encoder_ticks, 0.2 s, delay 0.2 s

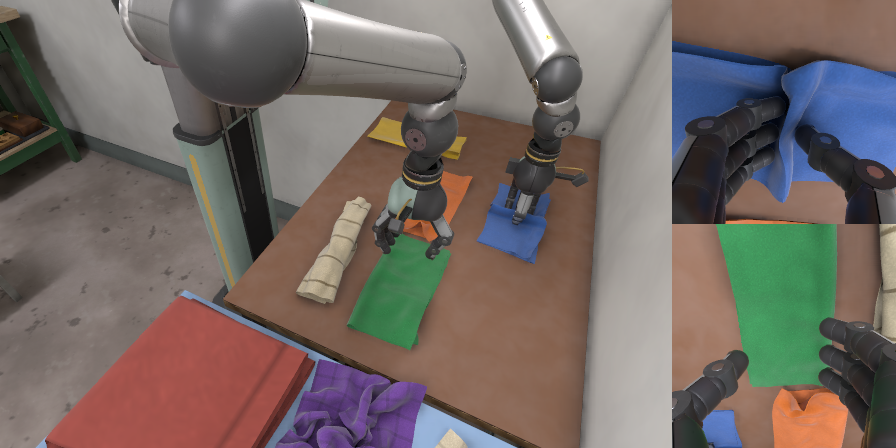R joints 107 37 -119 118 -68 3 -13, 458 -183 904, 1 -1 -100, -100 -1 -1, 56, tips 0 -38 145, 23 36 147, 0 36 146, -23 36 146. L joints 95 7 -128 66 -57 18 -116, 624 92 819, 1 0 -100, 2 -100 0, 12, tips 0 18 145, 23 -8 147, 0 -12 146, -23 -14 146. Torso joints 733. Base. Camera 565 -669 1429, -33 63 -70, 89 45 -2
3270,2471,693,3386,1277,2086,1903,56,0,-38,145,23,36,147,0,36,146,-23,36,146,3131,2131,595,2802,1402,2254,731,12,0,18,145,23,-8,147,0,-12,146,-23,-14,146,733,0,0,2048

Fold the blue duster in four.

3270,2471,693,3384,1277,2087,1902,56,0,-37,145,23,35,147,0,36,146,-23,36,146,3128,2130,593,2801,1402,2254,731,0,0,13,145,23,-1,147,0,-4,147,-23,-7,146,733,0,0,2048
